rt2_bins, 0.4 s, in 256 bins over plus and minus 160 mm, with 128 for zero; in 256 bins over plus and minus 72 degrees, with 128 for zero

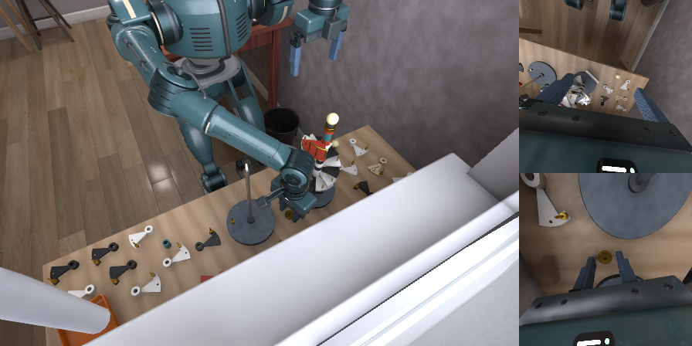R 602 -72 22, 1 0 -100, -98 -19 -1, 37. L 400 116 299, 0 0 -100, 0 100 0, 110. Base. Camera 833 -307 677, -49 29 -82, 53 85 -1

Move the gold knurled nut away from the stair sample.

0 128 128 125 128 128 128 255 128 128 128 128 128 128 0 128 128 128
